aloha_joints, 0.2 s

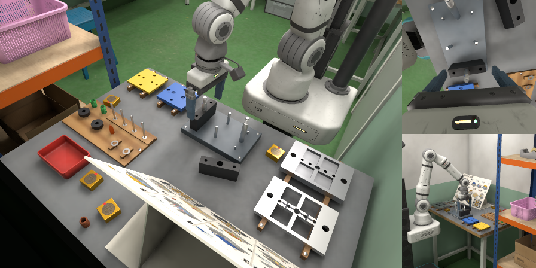R joints 20 6 130 0 43 75, 402 -124 92, 0 0 -100, 100 -8 0, 108. Torso joints 393. Camera 850 153 545, -57 -36 -74, -58 81 6
[0.347, 0.107, 2.274, -0.002, 0.756, 1.305, 0.98, 0.393]

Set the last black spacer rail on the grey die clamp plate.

[0.247, 0.141, 2.219, 0.000, 0.782, 1.632, 0.98, 0.393]
